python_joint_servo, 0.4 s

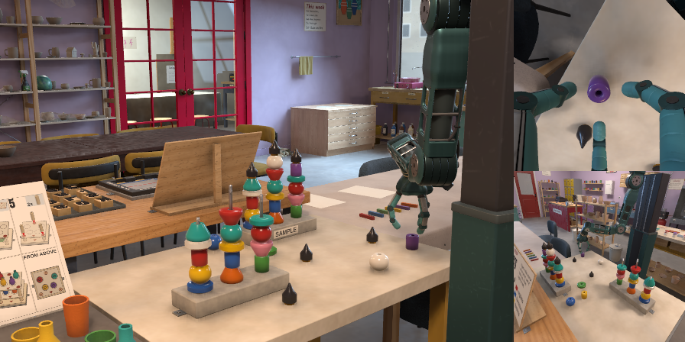R joints 24 4 94 -30 -71 -129, 397 -201 70, 0 0 -100, -31 95 0, 66, tips 0 -41 152, 36 21 152, -36 21 152. Torso joints 783. Base. Camera -886 930 549, 88 -44 -19, -45 -89 -1
arm.servo_j([0.428, 0.075, 1.632, -0.523, -1.243, -2.256])
arm.gripper.move(0.066)
arm.move_thumb(0.000, -0.041, 0.152)
arm.move_index(0.036, 0.021, 0.152)
arm.move_middle(-0.036, 0.021, 0.152)
torso.move(0.783)
base.move(0.000, 0.000, 0.000)

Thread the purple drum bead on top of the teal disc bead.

arm.servo_j([0.431, 0.081, 1.496, -0.549, -1.128, -2.187])
arm.gripper.move(0.040)
arm.move_thumb(0.000, -0.028, 0.152)
arm.move_index(0.024, 0.013, 0.152)
arm.move_middle(-0.024, 0.014, 0.152)
